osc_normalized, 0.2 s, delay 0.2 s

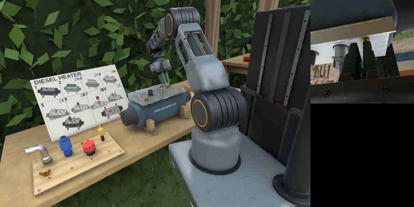R 83 -468 169, -15 37 -91, -93 -37 0, 7. Base. Camera 308 393 429, -17 -90 -40, -97 22 -8

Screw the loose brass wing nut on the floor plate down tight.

[-0.019, 0.010, -0.009, -0.206, -0.080, -0.018, 0.70, 0.000, 0.000, 0.000]
